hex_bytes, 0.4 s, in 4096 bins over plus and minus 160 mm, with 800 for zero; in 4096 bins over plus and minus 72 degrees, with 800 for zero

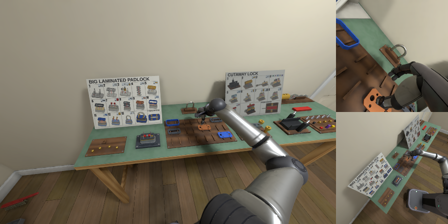R 195 479 499, -1 100 0, -8 0 100, 49, tips 13 9 104, 20 71 106, 5 71 106, -8 34 55. Base. Head -32 40. Camera 543, 0 64 77, 100 0 0

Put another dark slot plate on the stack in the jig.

3D392388D8077FC7EE61F800800800800800800800800800800800800800800800800800
